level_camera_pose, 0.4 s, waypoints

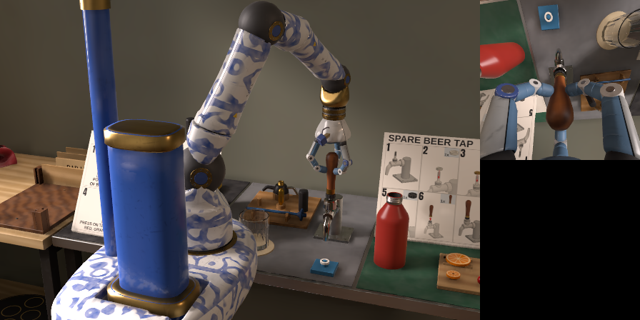R 234 569 1496, 0 100 0, -56 0 83, 23, tips 0 -19 132, 16 8 133, -18 12 132. Base. Camera 786, 0 34 94, 100 1 0
R559642624500600500444500583023t500500500i500500500m500500500 B500500500

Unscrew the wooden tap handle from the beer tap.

R559642624500600500401500510008t500506496i490495494m508496495
